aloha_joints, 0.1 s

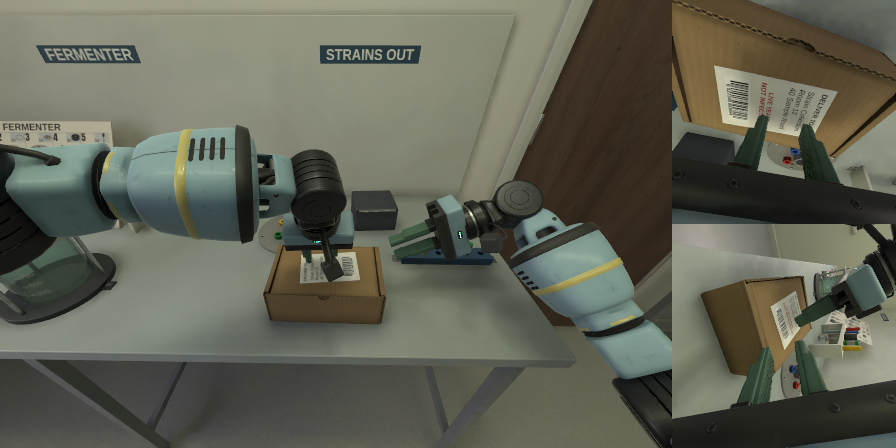R joints 83 29 -32 80 106 -83 32, 588 -118 952, -4 91 -42, -1 42 91, 25. L joints 135 15 -103 91 81 -77 81, 586 31 929, 38 2 -92, -5 100 0, 36. Torso joints 358. Base. Head 0 36. Camera 218 0 1275, 81 0 -59, 0 -100 0
[2.349, 0.266, -1.791, 1.594, 1.417, -1.338, 1.410, 0.32, 1.452, 0.514, -0.553, 1.397, 1.850, -1.450, 0.563, 0.23, 0.358, 0.000, 0.000, 0.000, 0.003, 0.629]

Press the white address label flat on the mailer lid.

[2.333, 0.233, -1.790, 1.569, 1.407, -1.337, 1.422, 0.32, 1.490, 0.558, -0.517, 1.380, 1.891, -1.514, 0.569, 0.41, 0.358, 0.000, 0.000, 0.000, 0.003, 0.629]
